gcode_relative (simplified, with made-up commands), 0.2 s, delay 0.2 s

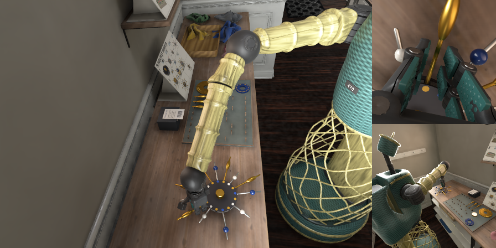R 856 164 43, 0 0 -100, 25 -97 0, 22. Camera 869 554 966, -4 -68 -73, -97 20 -13

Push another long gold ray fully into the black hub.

G91 G1 X-5.6 Y-13.4 Z23.3 A0.0 B-0.1 C-1.0 S22.0
